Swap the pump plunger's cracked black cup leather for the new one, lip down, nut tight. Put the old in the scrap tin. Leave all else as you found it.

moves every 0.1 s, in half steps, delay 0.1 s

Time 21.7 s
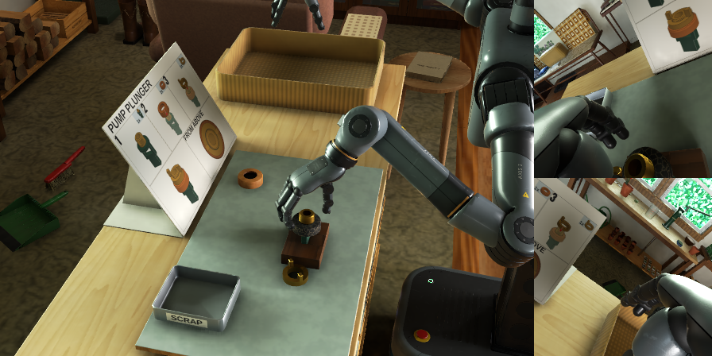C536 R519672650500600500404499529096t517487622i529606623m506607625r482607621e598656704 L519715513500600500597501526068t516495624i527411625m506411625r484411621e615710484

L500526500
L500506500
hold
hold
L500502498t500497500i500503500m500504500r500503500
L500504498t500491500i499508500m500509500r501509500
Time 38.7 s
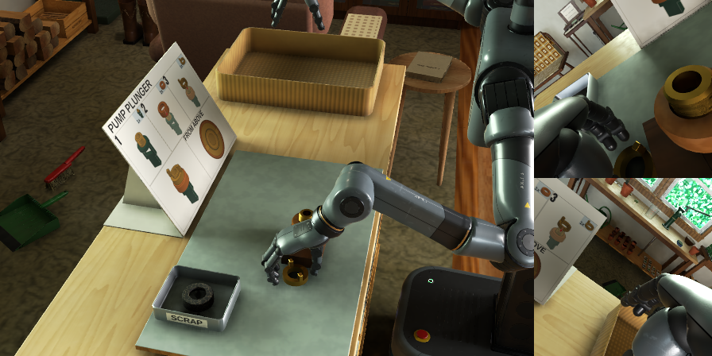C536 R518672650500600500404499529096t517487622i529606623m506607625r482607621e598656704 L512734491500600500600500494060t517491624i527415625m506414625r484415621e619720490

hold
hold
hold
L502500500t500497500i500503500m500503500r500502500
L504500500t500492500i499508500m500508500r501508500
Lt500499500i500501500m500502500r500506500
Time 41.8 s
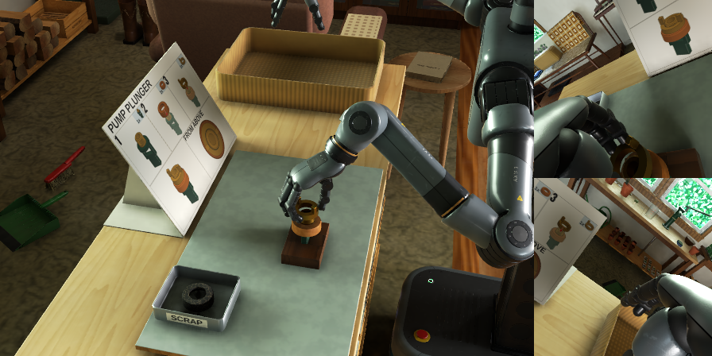C536 R518672650500600500404499529096t517487622i529606623m506607625r482607621e598656704 L519712514501600500598500522044t517482624i526421625m506422625r485428621e612713486

L502510500
L502510500
L500510500t503480496
L500508500
L500506500
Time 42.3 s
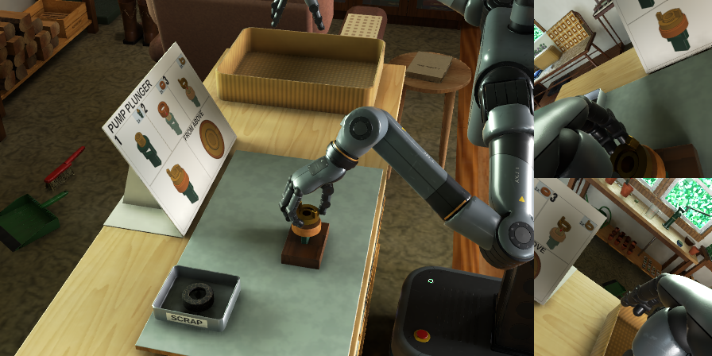C536 R518672650500600500404499529096t517487622i529606623m506607625r482607621e598656704 L520715514500600500598500522044t517482624i526421625m506422625r485428621e614714486

L500508500
L500510498
L500512500t502479495
L500500500
hold
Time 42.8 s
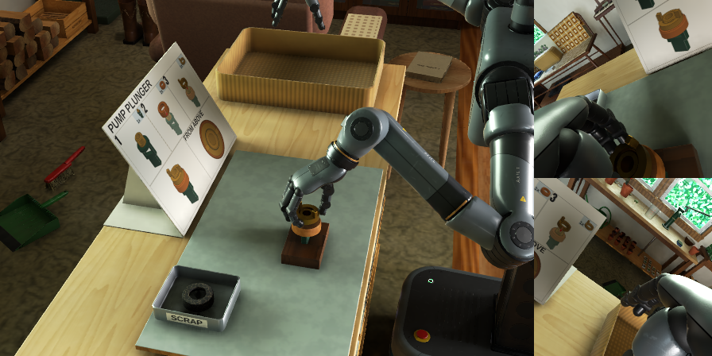C536 R519672650499600500404499529096t517487622i529606623m506607625r482607621e598656704 L520715514500600500598500522044t517482623i526421625m506422625r485428621e615714486

hold
hold
hold
hold
L500500500502542500500t503476494i499517497m500508498
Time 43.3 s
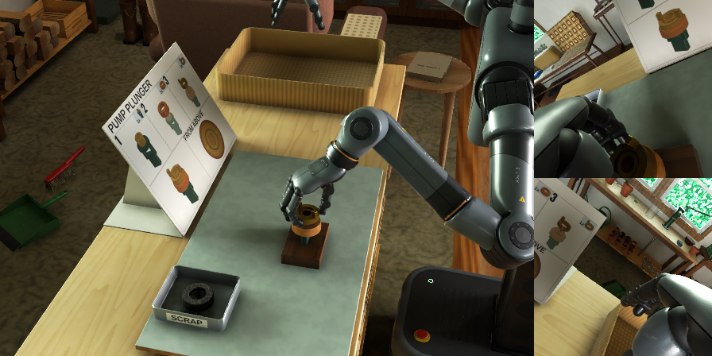C536 R519672650500600500404499529096t517487622i529606623m506607625r482607621e598656704 L520715514500600500598500522044t517482623i526421625m506422625r485428621e614714486

L500500500502584500500t503475494
L502500498502600500500
L500500500502594500500
L500500500502560502500
Lt503476495
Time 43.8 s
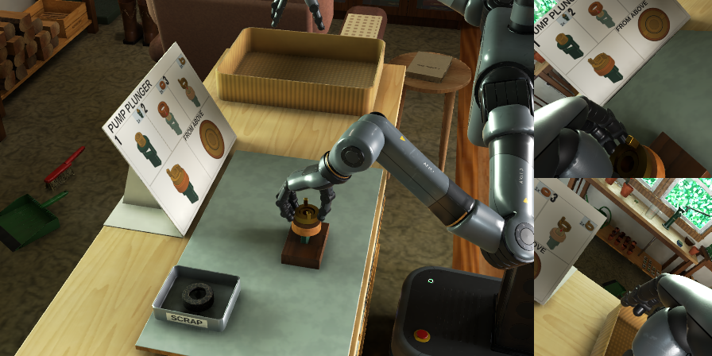C536 R518672649500600500404499529096t517487622i529606623m506607625r482607621e598656704 L519715514500600500588500452044t517482623i526421625m506422624r485428621e615714486

hold
hold
Lt501488498i499508499m500504499
Lt500500499i500500501m500501500
Lt500501500i500499500m500499500r500499500
Lt500501500i500499500m500498500r500498500
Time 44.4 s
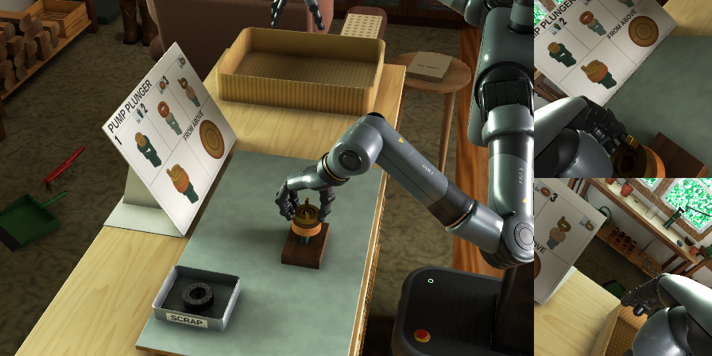C536 R518672650500600500404499529096t517487622i529606623m506607625r482607621e598656704 L520715514500600500586500448046t517483623i527420625m506421625r485428621e614714486

Lt500501500i500498499m500498500r500497500
Lt500502500i500497500m500497500r500496500
Lt500509500i501493500m500494500r499489500
Lt500507500i500495500r499490500
Li500499500m500498500
hold
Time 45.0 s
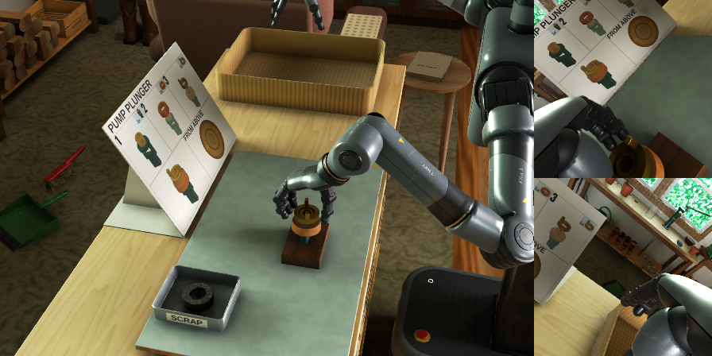C536 R518672650500600500404499529096t517487622i529606623m506607625r482607621e598656704 L520715514500600500586500448061t516491623i527413625m506414625r484416621e614714486

hold
hold
L500496502
L496490504498500498500
L480490497498496498500
L452496485500490500500
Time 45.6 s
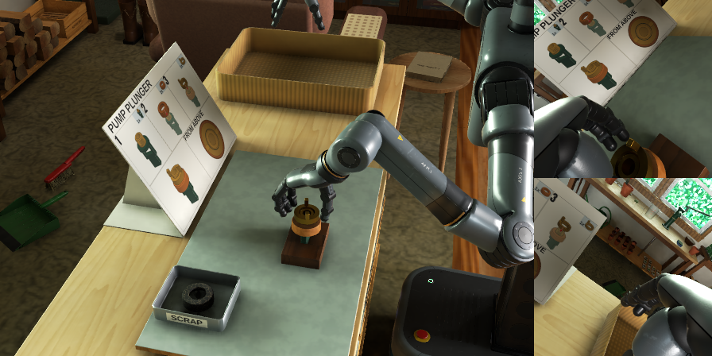C536 R519672650499600500404499529096t517487622i529606623m506607625r482607621e598656704 L519713514501600499586499449060t516491623i527415625m506415625r484415621e613713486

L436500488500486500500
L434502502500484500500
L447502522500484502500
L465502541498484502500t502495501
L490502550498484502500t504494501
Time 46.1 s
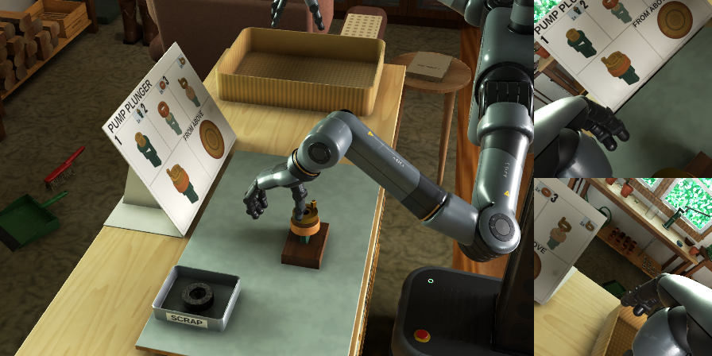C536 R518672649499600500404499529096t517487622i529606623m506607625r482607621e598656704 L504713514501600499592499461064t513495623i527415625m506415625r484415621e602708486

L514504554500484502500t506494501
L537504543502482502500t509499501
L553500518502482502500t504501500
L554500490500484500500t503504500
L547502465500484498500t500508500
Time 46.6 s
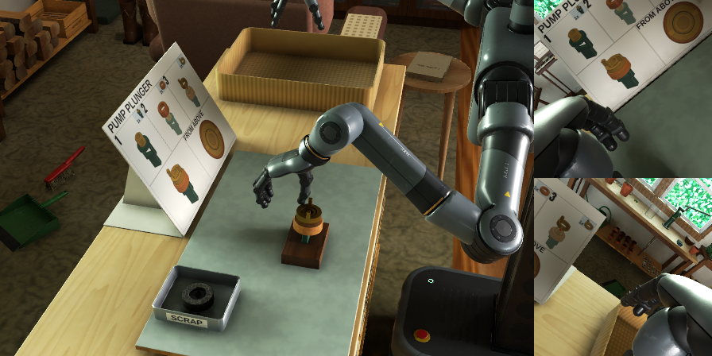C536 R518672650500600500404500530096t517487622i529606623m506607625r482607621e598656704 L510713524500600499597500475053t520485624i527415625m506415625r484415621e604710486

L530502449500484498500t498507500
R500500498 L508502436498484500500t495507500
R498500496 L482504437498484500500t494504500
L458506449500484500500t493499500
L445506474500486500500t494496500
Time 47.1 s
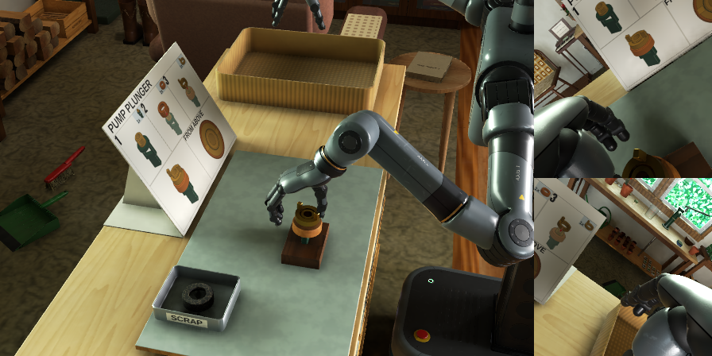C536 R519671650499600500404499529096t517487622i529606623m506607625r482607621e598656704 L513713510501600499600499491066t520497624i527415625m506415625r484415621e612712486

R498502502 L442506500498486500500t495494500
L453504523498484502500t498492500
L469504541500484502500t502490501
L494504550500484502500t506492501
R502500504 L518504553500484502500t507496501
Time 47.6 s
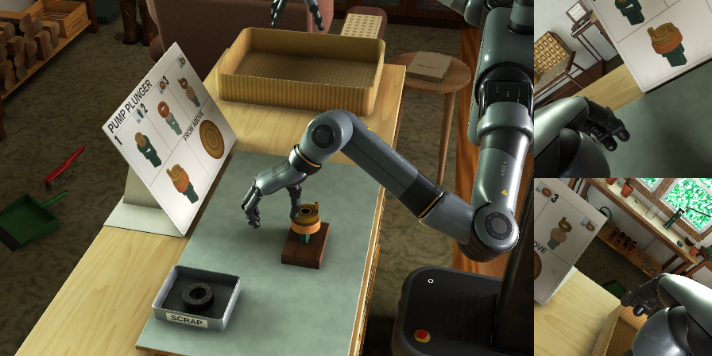C536 R518672649500600500404499529096t517487622i529606623m506607625r482607621e598656704 L502714513501600499600499505057t509488623i527415625m506415625r484415621e602708486

L541502539500484502500t507502500
R502498502 L554500512500484500500t505505500
R500498498 L555502482500484500500t503510500
L549502457500484500500t499513501
R502498494 L530502441500484498500t497511500
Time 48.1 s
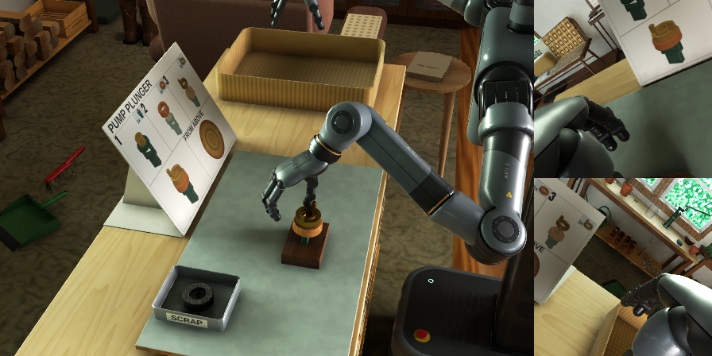C536 R518672650500600500404500530096t517487622i529606623m506607625r482607621e598656705 L513714518500600499598500520056t522487623i527415625m506415625r484415621e606711486

L504502434500484498500t495506500
L478504441500484498500t494500500e498490494
L459506457498484500500t495497500
R498502502 L447504482498486500500t496494500
L446506506498486500500t497492500
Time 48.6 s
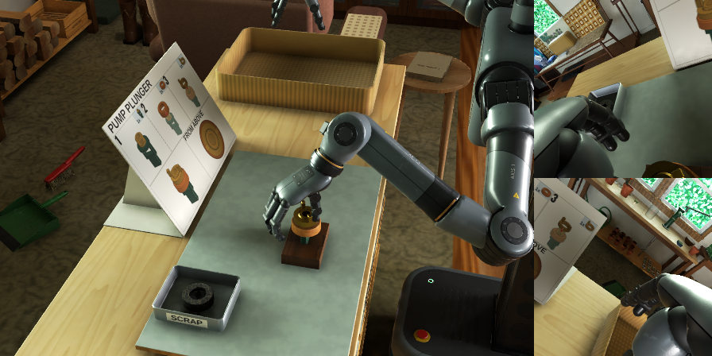C536 R519671649499600500404499529096t517487622i529606623m506607625r482607621e598656704 L511714504501600500594499535069t515500623i527415625m506415625r484415621e609710485

L455506527498484502500t501490501
L473504545500484502500t506491501
R498500504 L500504556500484502500t508495501
L528504553498484500500t507501501
L547500531500484500500t505504500
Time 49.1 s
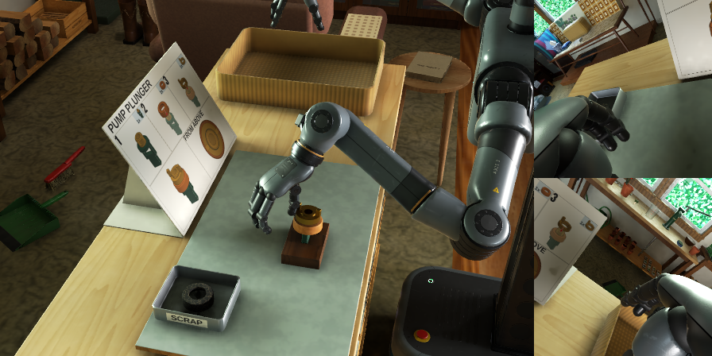C536 R518672650500600500404500529096t517487622i529606623m506607625r482607621e598656704 L504714513501600499588500548053t515484623i527415625m506415625r484415621e599707486

L558500504500482500500t503508500
L555500476500482500500t500510500e542510493
L543502453498484500500t496510500
R502500496 L525502453498488498500t495507500
L509504472
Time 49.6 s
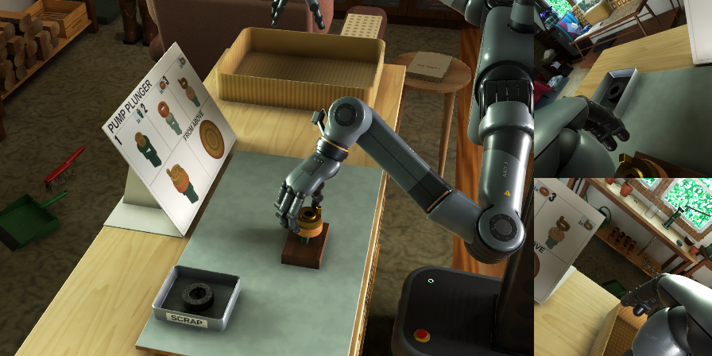C536 R519671650499600500404499530096t517487622i529606623m506607625r482607621e598656705 L517714510500600499579500561066t522497623i527415625m506415625r484415621e606710486

R496502496 Lt494497500
Lt495495500
R500500502 L498504500t496494500
Lt498493500
hold
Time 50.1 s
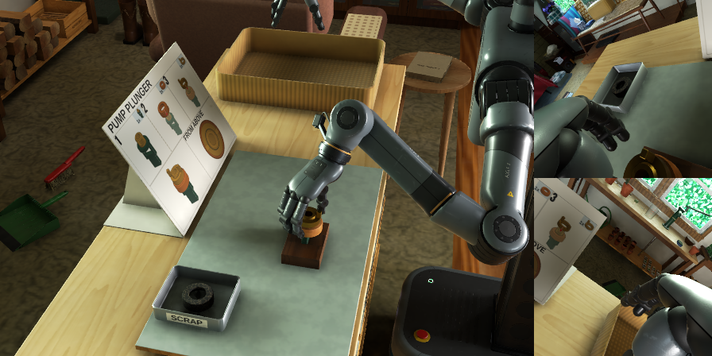C536 R519672650499600500404499529096t517487622i529606623m506607625r482607621e598656704 L518714508501600499578500562064t515496623i527415625m506415625r484415621e607710486

Lt499493501
Lt500493501
Lt501493501
hold
Lt502494500
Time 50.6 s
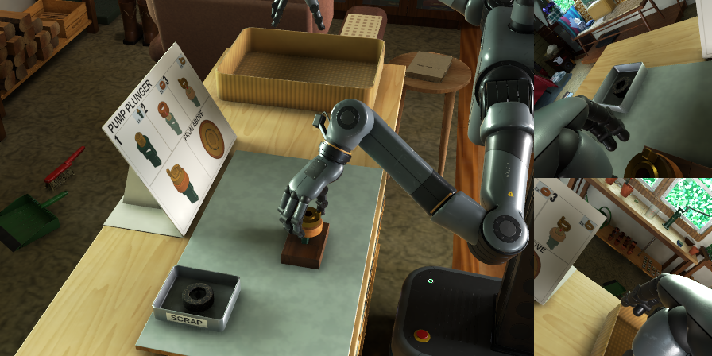C536 R519672650499600500404499529096t517487622i529606623m506607625r482607621e598656704 L518714508501600499578500562061t514492624i527415625m506415625r484415621e607710486

Lt502494500
L496504494t502494500
L489506476t502495500
L479506463
L465506463t502495500
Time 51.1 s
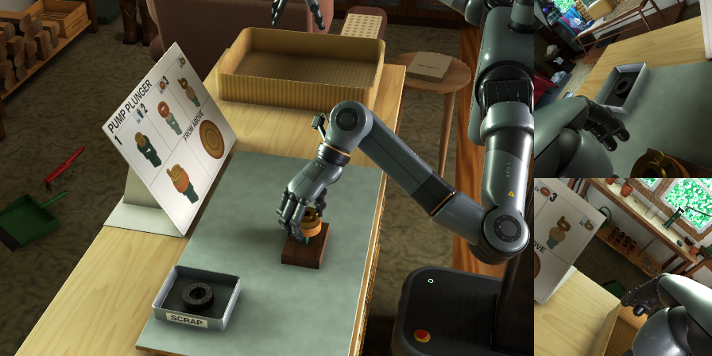C536 R519672650499600500404499529096t517487622i529606623m506607625r482607621e598656704 L517714505501600499578499562061t516492624i527415625m506415625r484415621e607710486

L453506475500500502500
L448508500
L451506521t506494500
L465502539
L485498548t504500500e472490505
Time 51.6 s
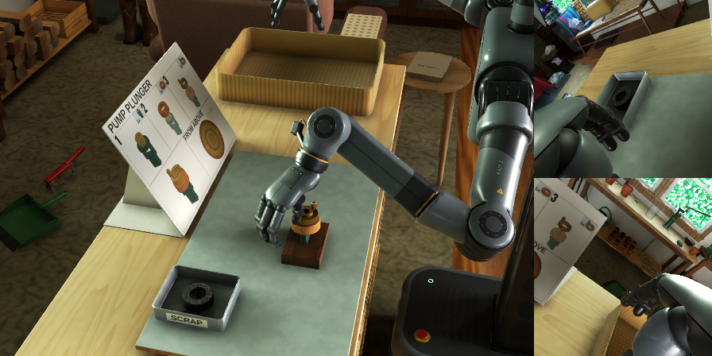C536 R518672649500600500404499529096t517487622i529606623m506607625r482607621e598656704 L505715504501600500578499562055t517486623i527415625m506415625r484415621e601708486

R502498500 L510498550t503503501e490496500
L529500543t502506501
L543502527t500508501
L550502506t498509500
L549502481t496509500
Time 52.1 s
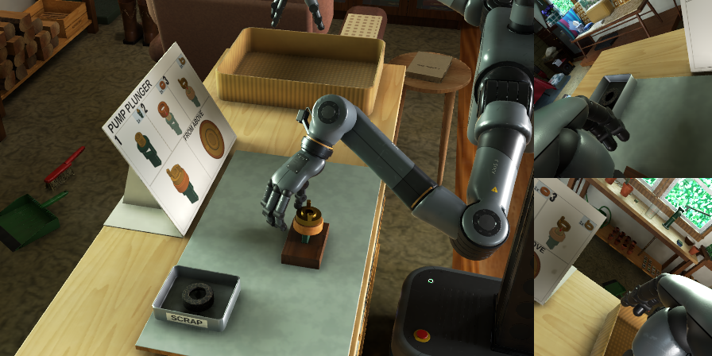C536 R518672650500600500404500530096t517487622i529606623m506607625r482607621e598656704 L510715515500600500578500562054t523486624i527415625m506415625r484415621e599708487

L541502461t494508499
L522502447t493504499
L509500452t493498500
L512500498t494494500
L517502541t498494500e498496498
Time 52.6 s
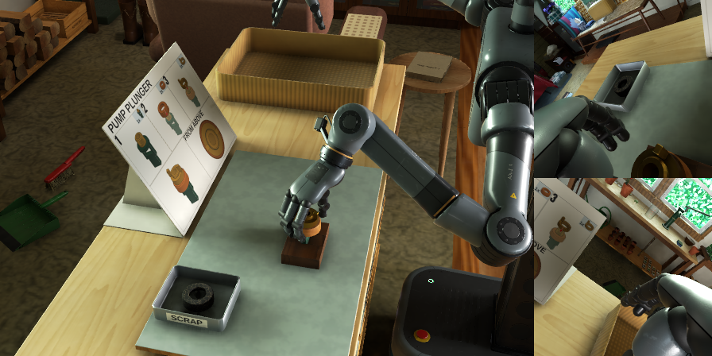C536 R519671649499600500404499529096t517487622i529606623m506607625r482607621e598656704 L518715506501600500578500562065t515497623i527415625m506415625r484415621e609711486

L511494542t501496500e490486494
L501488520t503498500e490482492
L498492504
hold
hold
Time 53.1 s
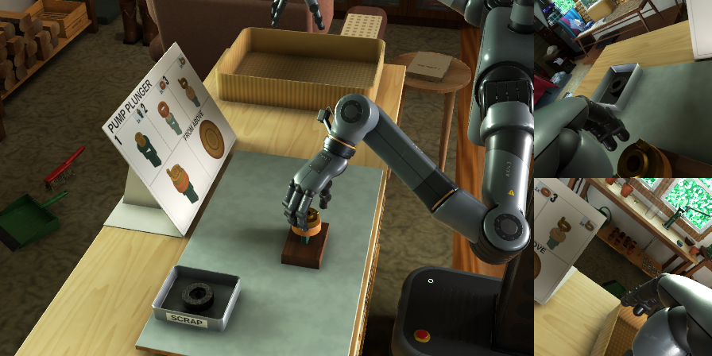C536 R518672649499600500404499529096t517487622i529606623m506607625r482607621e598656704 L520714513501600499578500562061t517492623i527415625m506415625r484415621e607709485

hold
hold
hold
L500500500t500496500i500503500m500503500r500503500
Lt500490500i499508500m500509500r501509500
Lt500487500i499511500m500512500r501512500
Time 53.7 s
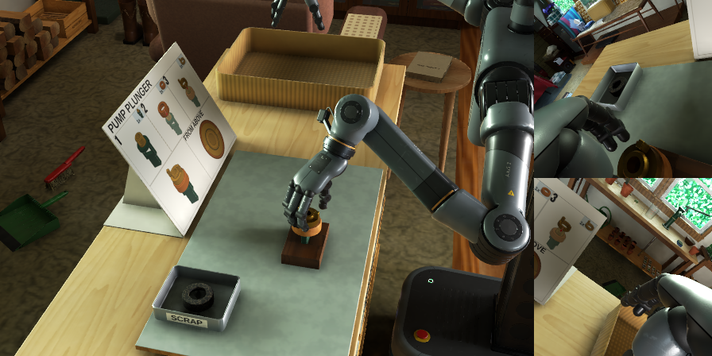C536 R518672649500600500404499529096t517487622i529606623m506607625r482607621e598656704 L520714513501600500578500562057t517490623i527416625m506417625r484417621e607709485

Lt500489500i499512500m500511500r501511500
Lt500496500i500502500m500501500r500505500
Lt501487498i499507499m500503499r500503500
L500500500t502477494i499513497m500507498
Lt502474492i499516496m500509498
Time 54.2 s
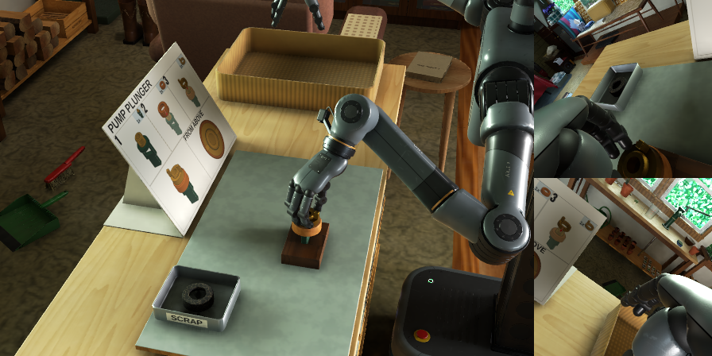C536 R518672650500600500404499529096t517487622i529606623m506607625r482607621e598656704 L520714513501600500578500562031t517475623i526428625m506427624r485429621e607709485

Lt501488497i499508498m500504499r500504500
Lt499511503i500501500m500497502r500500499
L500500500t499513503i500501500m500495502r500499500
Lt499515502
L498500502500504500500t500508501i500499500
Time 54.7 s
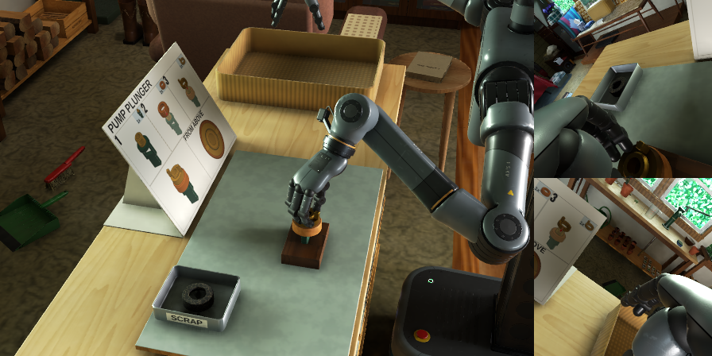C536 R519672650500600500404499529096t517487622i529606623m506607625r482607621e598656704 L520714513501600500578500562030t516477624i526430625m506430625r485430621e607709485

L498500500500516500500t501500500
L500500498500530500500t501496500
L500500498502546500500
L498500500502558500500
L498500500502564500500
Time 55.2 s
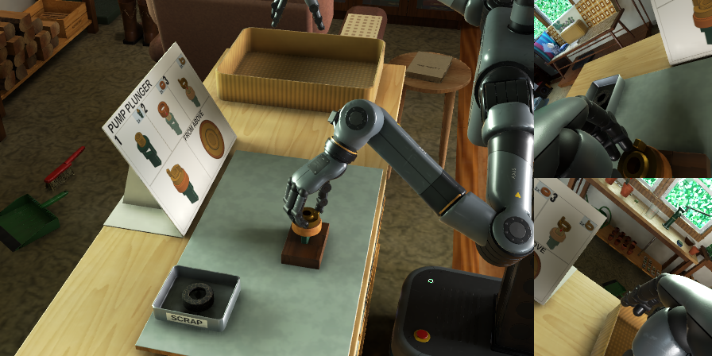C536 R519672650500600500404499529096t517487622i529606623m506607625r482607621e598656704 L519714513501600500592499538032t517478624i526429625m506429625r485429621e611710485

L498500498502564500500
L496500498502564502500i500501500
L496500498500564502500t499499499
L498500500500564500500i500501500
L498500500502564500500
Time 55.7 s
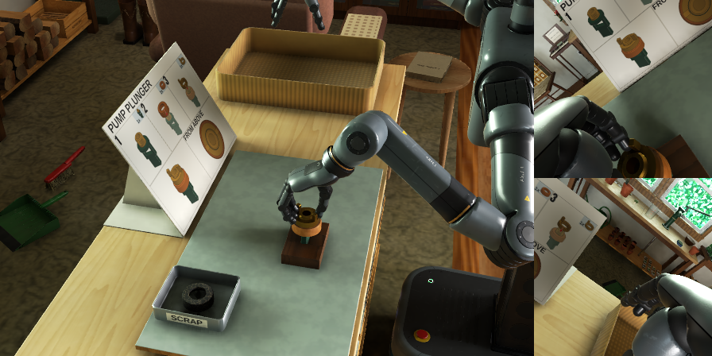C536 R519672650499600500404499529096t517487622i529606623m506607625r482607621e598656704 L519714513500600499598499478032t518478624i526429625m506429625r485429621e616713486

L496500500502564500500t498499500i500502500
L496500502502564500500t498499500
L496500502500564500500
L498500502500564500500
L498500502502566498500t496497499
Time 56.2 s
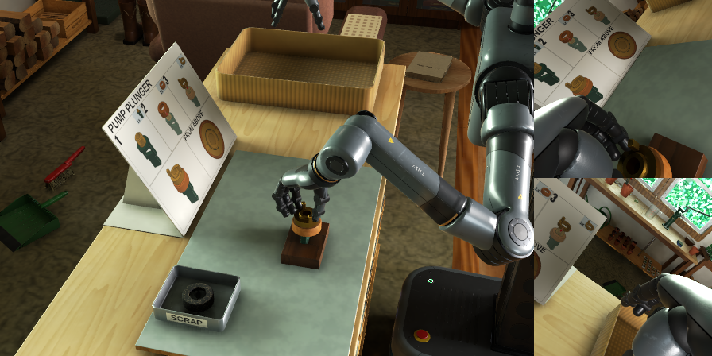C536 R519672649499600500404499529096t517487622i529606623m506607625r482607621e598656704 L518714513500600499568499427034t520479624i526429625m506429625r485429621e610711485

L498500502502564498500t494496499i500503499
L500500500500500500500
Lt491495499
Lt490494499i500503499
Li500504499
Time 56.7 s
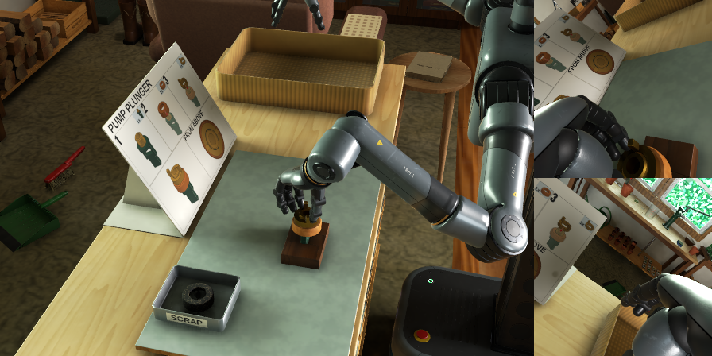C536 R519671650499600500404499529096t517487622i529606623m506607625r482607621e598656704 L518714513501600500555499416033t519478624i526428625m506429625r485429621e606708485

Lt492495499
Lt492495499i500503500m500499500r500498500
L500498500500492500500t492501499i500497500m500493500r499493500
L498498500500478502500t491509499i501490500m500488500r499489500
L498478500500476502500t492517498i502481499m500484500r499487500
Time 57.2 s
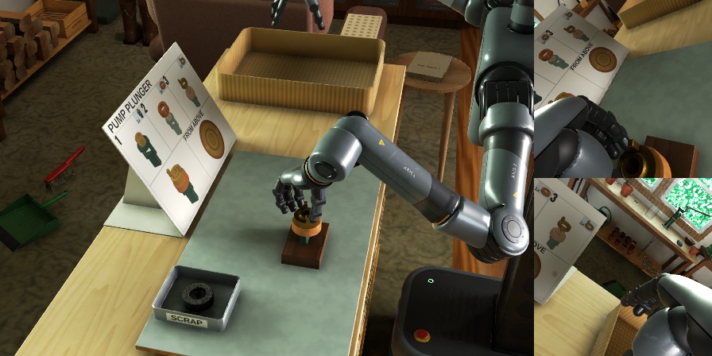C536 R519672649499600500404499529096t517487622i529606623m506607625r482607621e598656704 L518714513501600500559499419037t516479624i526427625m506425625r485425621e606709485

L500448498500484500500t494522498i502477499m500485500r499486500
L504430498500482500500t501516499i501488500r499489500
L510426498500472500500t506506501i500497501
L522430495500466500500t507500501
L534436491500462500500t505498501i500502500m500499500
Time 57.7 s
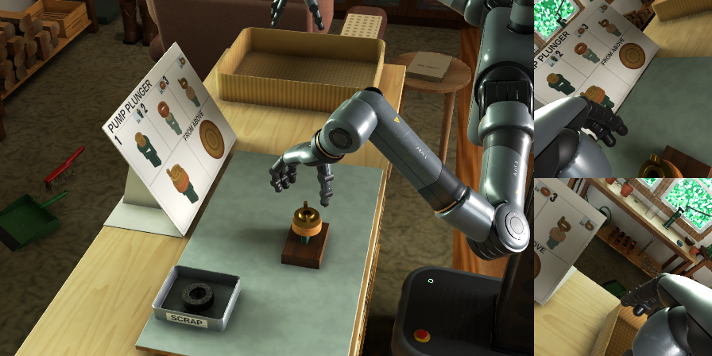C536 R518672650500600500404499529096t517487622i529606623m506607625r482607621e598656704 L519698513500600500576500435078t513501623i528406625m506408625r483408621e606705483

L544444489500462500500
L550450486500464500500t501499500e532484487
L538466491500474498500e534474483
L518484497500488498500
hold
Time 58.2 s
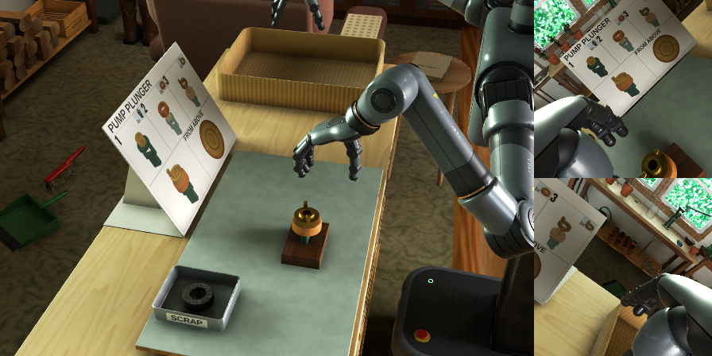C536 R519671649500600500404499529096t517487622i529606623m506607625r482607621e598656704 L530686510500600500592500461075t517499623i528408625m506408625r483408621e612701480

hold
hold
hold
hold
L500500500
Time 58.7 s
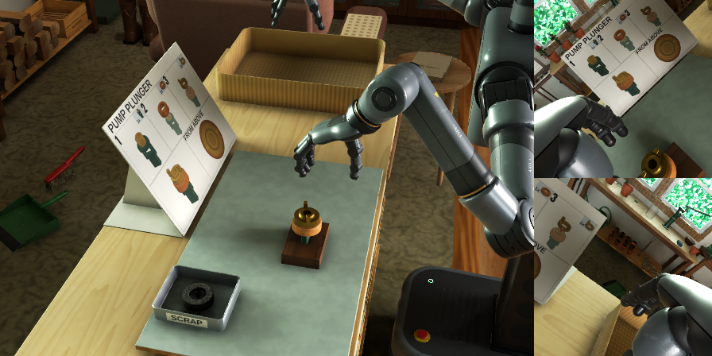C536 R519672649500600500404499529096t517487622i529606623m506607625r482607621e598656704 L530686510500600500592500461075t517499623i528408625m506408625r483408621e612701480

hold
hold
hold
hold
L500500500
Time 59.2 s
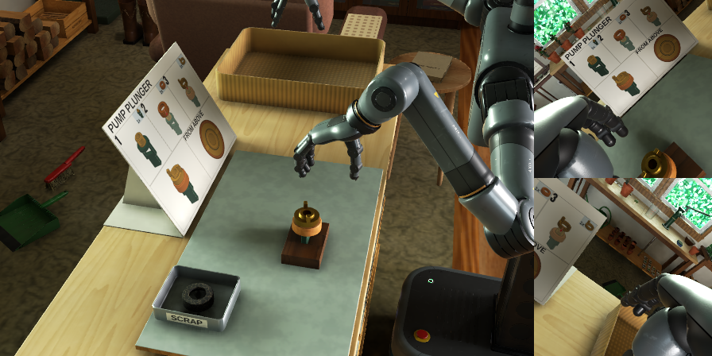C536 R518672650500600500404499529096t517487622i529606623m506607625r482607621e598656704 L530686510500600500592500461075t517499623i528408625m506408625r483408621e612701480

hold
